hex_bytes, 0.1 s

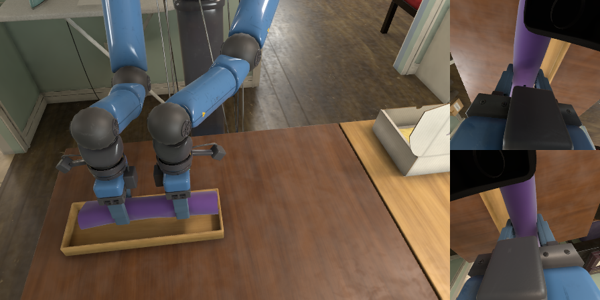R -225 589 372, 1 99 -11, 12 -11 -99, 46. L -96 590 386, 1 99 -10, -12 10 99, 46. Base. Camera 707, 0 73 68, 100 0 0

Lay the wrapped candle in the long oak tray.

79481C87C80C809803AD486C7DD87F7E68027FAAF6800800800
